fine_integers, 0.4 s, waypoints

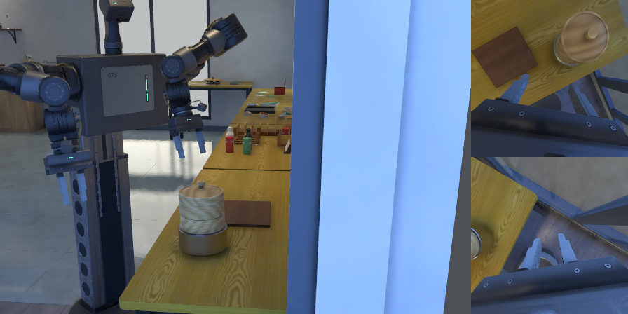R 461 -401 968, 29 -5 -95, -17 -99 0, 34. L 423 40 1006, 32 0 -95, -3 -100 -1, 79. Camera 1577 -948 1382, -67 70 -25, 72 69 0
46132,-40125,96766,30673,-2660,4688,3372,42322,4048,100637,-30976,530,-5105,7949

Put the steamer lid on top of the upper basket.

done
